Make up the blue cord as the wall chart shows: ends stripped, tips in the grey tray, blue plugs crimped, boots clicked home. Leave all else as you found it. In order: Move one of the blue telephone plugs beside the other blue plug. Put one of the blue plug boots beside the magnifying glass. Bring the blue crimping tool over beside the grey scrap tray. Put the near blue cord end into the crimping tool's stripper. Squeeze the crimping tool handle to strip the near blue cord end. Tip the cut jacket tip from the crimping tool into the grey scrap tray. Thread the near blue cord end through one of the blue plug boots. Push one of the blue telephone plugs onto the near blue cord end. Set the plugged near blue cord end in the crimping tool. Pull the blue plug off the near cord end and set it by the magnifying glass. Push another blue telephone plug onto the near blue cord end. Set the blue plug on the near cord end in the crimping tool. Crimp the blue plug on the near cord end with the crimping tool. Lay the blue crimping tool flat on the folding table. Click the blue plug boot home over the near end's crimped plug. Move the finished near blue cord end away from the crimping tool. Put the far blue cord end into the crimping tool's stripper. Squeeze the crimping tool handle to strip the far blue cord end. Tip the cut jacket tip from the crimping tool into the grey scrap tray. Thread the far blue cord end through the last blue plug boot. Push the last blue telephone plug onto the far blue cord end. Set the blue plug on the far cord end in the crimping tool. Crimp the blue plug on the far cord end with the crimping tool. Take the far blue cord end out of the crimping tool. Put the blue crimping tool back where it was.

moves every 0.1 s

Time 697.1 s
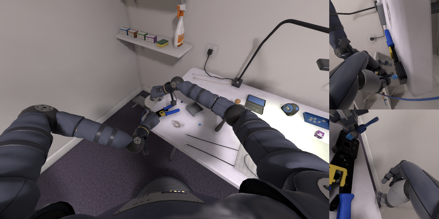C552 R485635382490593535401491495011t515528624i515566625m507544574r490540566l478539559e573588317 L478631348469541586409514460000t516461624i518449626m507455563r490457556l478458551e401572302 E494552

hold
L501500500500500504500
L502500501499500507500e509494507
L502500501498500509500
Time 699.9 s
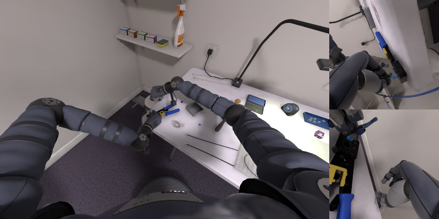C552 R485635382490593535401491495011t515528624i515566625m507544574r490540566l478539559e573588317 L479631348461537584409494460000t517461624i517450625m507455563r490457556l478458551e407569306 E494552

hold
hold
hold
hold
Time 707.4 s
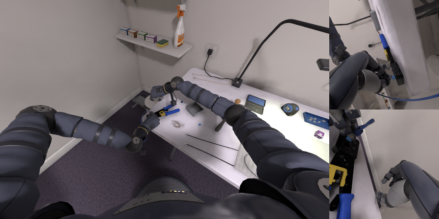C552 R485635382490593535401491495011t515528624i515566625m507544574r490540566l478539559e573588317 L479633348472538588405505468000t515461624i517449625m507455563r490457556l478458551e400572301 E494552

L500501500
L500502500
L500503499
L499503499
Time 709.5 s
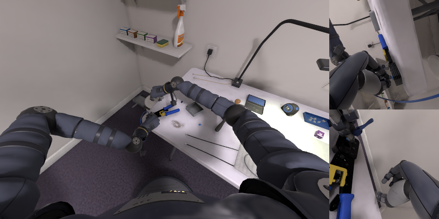C552 R485635382490593535401491495011t515528624i515566625m507544574r490540566l478539559e572588317 L478634348472538588405505468001t515466624i516445626m507455564r490457556l478458552e400573301 E494552

Lt500504500i499491499m500502507r500502506l500501503
Lt500499500i500498500m500500504r500501504l501502503
Lt500498500i500503500m500499503l501501505
Lm500500502r500500502
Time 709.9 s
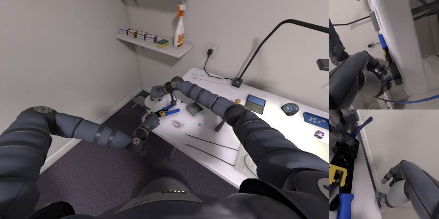C552 R485635382490593535401491495011t515528624i515566625m507544574r490540566l478539559e573588317 L478634348472538588405505468008t515469624i515437626m507456571r490460562l479461556e400573301 E494552

Lm499500502r500500502
Lm499500502r500500502
Lm500500502r500500502l500500501
Lr500500502
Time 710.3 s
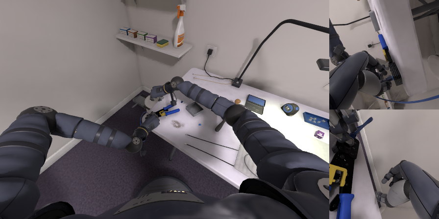C552 R485635382490593535401491495011t515528624i515566625m507544574r490540566l478539559e573588317 L478634348472538588405505468007t515469624i515438626m506457573r490460564l479461559e400573301 E494552

Lm500500501r500500502
hold
hold
hold
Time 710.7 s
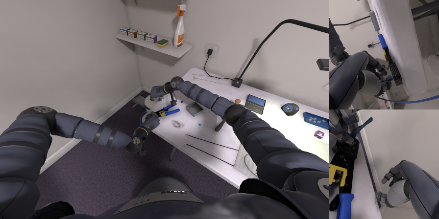C552 R485635382490593535401491495011t515528624i515566625m507544574r490540566l478539559e573588317 L478634348472538588405505468007t515469624i515438626m506457574r490460566l479461560e400573301 E494552

hold
hold
hold
hold
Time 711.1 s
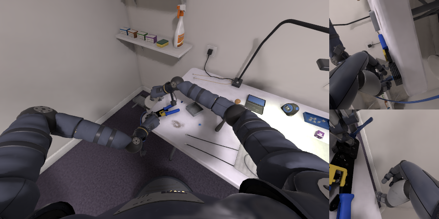C552 R485635382490593535401491495011t515528624i515566625m507544574r490540566l478539559e572588317 L478634348472538588405505468007t515469624i515438626m506457574r490460566l479461560e400573301 E494552

hold
hold
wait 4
Le497505496
Le491517487
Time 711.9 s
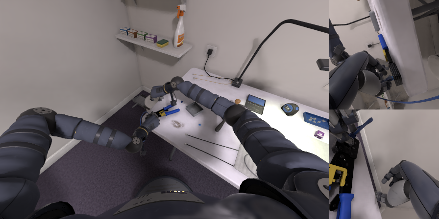C552 R485635382490593535401491495011t515528624i515566625m507544574r490540566l478539559e572588317 L479634348472538588405505468007t515469624i515438626m506457574r490460566l479461560e400574300 E494552

L500499500e486527478
Le486531474
Le489530474
Le492529474
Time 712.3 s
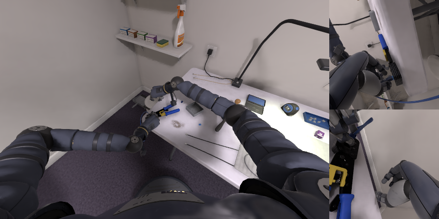C552 R485635382490593535401491495011t515528624i515566625m507544574r490540566l478539559e573588317 L479634348472538588406505468007t515469624i515438625m506457574r490460566l479461560e395586290 E494552

Le495528473
Le497527473
Le500527473
Le502527472
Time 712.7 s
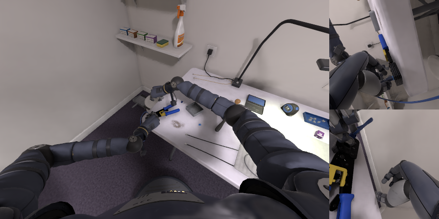C552 R485635382490593535401491495011t515528624i515566625m507544574r490540566l478539559e573588317 L479634348472538588405505468007t515469624i515438625m506457574r490460566l479461560e393598279 E494552

Le504526472
Le506525473
Le509524473
L501500499e511523473
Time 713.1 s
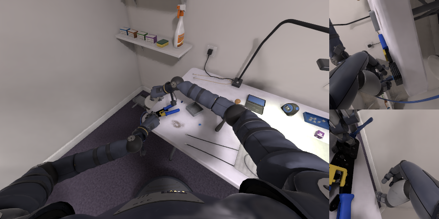C552 R485635382490593535401491495011t515528624i515566625m507544574r490540566l478539559e573588317 L479634348472538588405505468007t515469624i515438625m506457574r490460566l479461560e396609267 E494552

R505494502499500501500 L502499496e510517479
R511485505498501503500 L504498491
R515480506497501504500 L508494485
R516479504497500504500 L511491479
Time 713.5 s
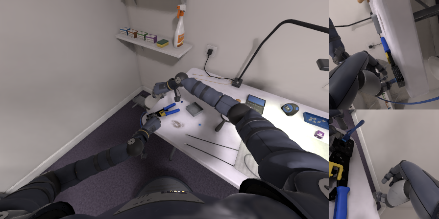C552 R490628384486594532401487496011t515528624i515566625m507544574r490540566l478539559e575587317 L481632343472538588405505468007t515469624i515438625m506457574r490460566l479461560e398614260 E494552

R516479503497500504500 L512487476
R516478502496501504500 L512482475
R516478500496501504500 L509475481495502498500
R516479498496501504500 L504468490489506495500
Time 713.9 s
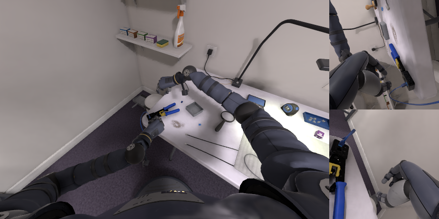C552 R497619384481594527402481498011t515528624i515566625m507544574r490540566l478539559e581584316 L485623334475543587405506470007t515469624i515438625m506457574r490460566l479461560e400615260 E494552

R515480496496501504500 L500464496486509494500
R514480494497500504500 L497464498485510494500
R513480492497500504500 L495464499485509493500
R513480489496501504500e517494495 L494464500485509493500
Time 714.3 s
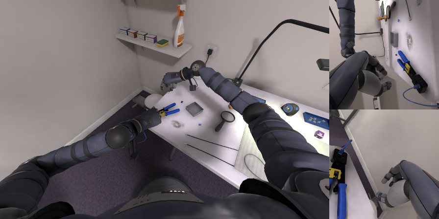C552 R503610381475594523403474500011t515528624i515566625m507544574r490540566l478539559e588583314 L485608332492562578402510482007t515469624i515438625m506457574r490460566l479461560e392603271 E494552

R511481487496501504500e518494494 L491465502485510493500
R510482485496500504500 L487466505484510493500
R508483483496500504500 L482469509484509493500
R506484481496501505500 L478472512484509493500
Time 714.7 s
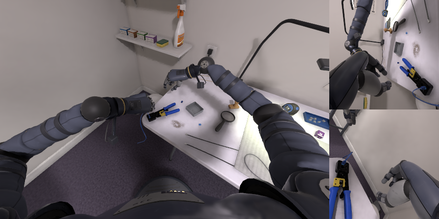C552 R507602374469594518405469502011t515528624i515566625m507544574r490540566l478539559e595581311 L479595334509578561402517493007t515469624i515438625m506457574r490460566l479461560e382585276 E494552

R503485479496501505500 L474478515485509493500
R501486479497500504500 L471482517485509493500
R498488479497500504500 L470488519484509493500
R495490478496501504500 L470493520484509493500
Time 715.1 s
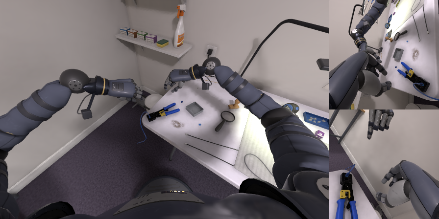C552 R506596364464592514407463505011t515528624i515566625m507544574r490540566l478539559e601581307 L467588341525588540403526502007t515469624i515438625m506457574r490460566l479461560e376575275 E494552

R492492478496501504500 L470497521485509493500
R490493478496500504500 L470500521485509493500
R487494480496500504500 L470503521485510493500
R484495482496501505500e501501498 L471505521485510493500
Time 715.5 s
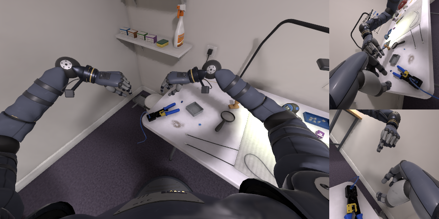C552 R501593355458590509410457508011t515528624i515566625m507544574r490540566l478539559e603582305 L454589349539591515408538509007t515469624i515438625m506457574r490460566l479461560e379576279 E494552

R481498483497501505500 L471508521485509494500
R481499485497500504500 L472509521485509494500
R486500490497500503500 L481507514489506496500
R494500496 L493504506
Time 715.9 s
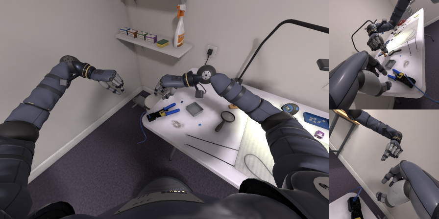C552 R494593349454588505412453511011t515528624i515566625m507544574r490540566l478539559e602584305 L445592355547588494413548511007t515469624i515438625m506457574r490460566l479461560e387576289 E494552

L499501500
hold
hold
R500500501 Lt508497500i500496501m500500502
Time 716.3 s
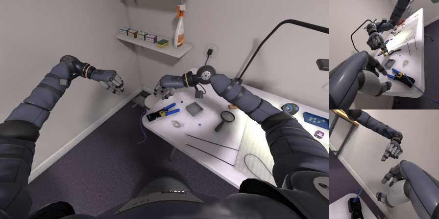C552 R494593349453588506412453511011t515528624i515566625m507544574r490540566l478539559e601584305 L445592355546588494412547510007t515469624i515438626m506457574r490460566l479461560e387576289 E494552

Lt532483495i498469500m499496522r500503508l500500502
Lt547465482i501442489m497460549r497485541l499498520
Lt540451466i510433474m496407535r493437552l490470543
L500500500t512447458i511453473m497403503r493403524l482432532
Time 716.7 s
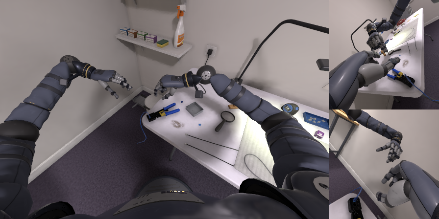C552 R494593349453588506412453511011t515528624i515566625m507544574r490540566l478539559e601584305 L445592355546589494412546510032t570426599i521370610m502388626r485421620l475445597e387576289 E494552

Lt493462468i508481485m502440481r496420492l483422501
Lt492484486i504494494l487450482
Lt494496498i501510508m502500500l496482486
Lt499507508i498551520m500536518r501514509l499500500
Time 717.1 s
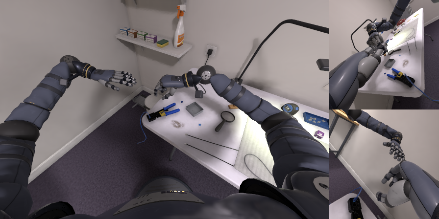C552 R494593349453588506412453511011t515528624i515566625m507544574r490540566l478539559e601584305 L445592355546589494412546510024t560400577i526368607m504356611r483362604l458379587e387576289 E494552

Lt494518517i495589497m500588506r504565515l505531517
Lt484527521i495579457m501598461r506596481l515572505
Lt475526516i498541447m501560441r505575446l518576469
Lt483515507i499508468m501517458r503531447l511545451
